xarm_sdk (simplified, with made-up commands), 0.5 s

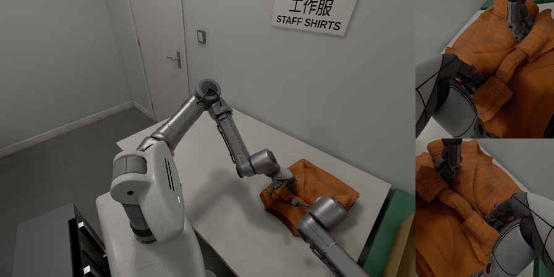R 597 -115 65, 1 0 -100, 95 32 1, 79, tips 11 3 134, 25 99 135, 6 99 135, -12 99 131. L 590 39 62, 0 0 -100, -97 23 0, 80, tips 11 -3 134, 25 -98 135, 7 -99 136, -11 -99 131. Base. Camera 52 -257 792, 40 67 -63, 85 -53 -2
right.set_servo_cartesian([596.5, -115.1, 65.0, 179.4, 0.2, 108.8])
right.set_gripper_position(651)
right.move_thumb(10.9, 3.3, 133.8)
right.move_index(24.9, 99.1, 134.8)
right.move_middle(6.3, 98.7, 135.4)
right.move_ring(-11.6, 99.2, 131.2)
left.set_servo_cartesian([589.5, 39.3, 61.7, 179.9, 0.0, -103.3])
left.set_gripper_position(654)
left.move_thumb(10.8, -2.9, 133.9)
left.move_index(24.9, -98.4, 135.4)
left.move_middle(6.5, -99.5, 135.5)
left.move_ring(-11.1, -99.4, 131.0)
base.move(0.0, 0.0, 0.0)

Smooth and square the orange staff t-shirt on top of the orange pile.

right.set_servo_cartesian([584.4, -115.6, 65.3, 180.1, 0.0, 108.7])
right.set_gripper_position(647)
right.move_thumb(11.0, 4.1, 134.0)
right.move_index(24.9, 98.2, 135.7)
right.move_middle(6.3, 98.0, 135.4)
right.move_ring(-11.7, 99.2, 131.2)
left.set_servo_cartesian([578.2, 39.3, 61.2, 179.8, 0.0, -103.3])
left.set_gripper_position(653)
left.move_thumb(11.0, -3.7, 134.0)
left.move_index(24.9, -98.1, 135.4)
left.move_middle(6.5, -98.3, 135.9)
left.move_ring(-10.9, -98.7, 130.9)
